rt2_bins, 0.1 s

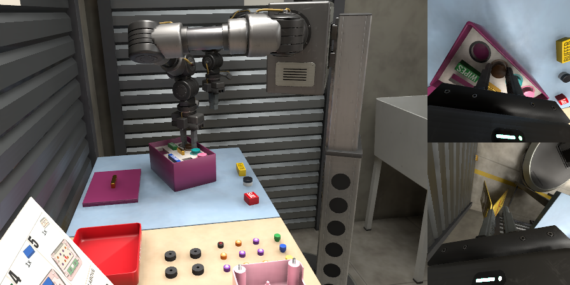R 461 -280 132, 0 0 -100, -84 54 0, 19. L 411 152 96, 0 -3 -100, -98 22 -1, 31. Base. Camera -83 1327 553, 30 -89 -33, -95 -31 -2

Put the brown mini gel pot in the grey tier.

0 128 128 128 128 128 128 211 129 128 128 128 128 128 149 128 128 128
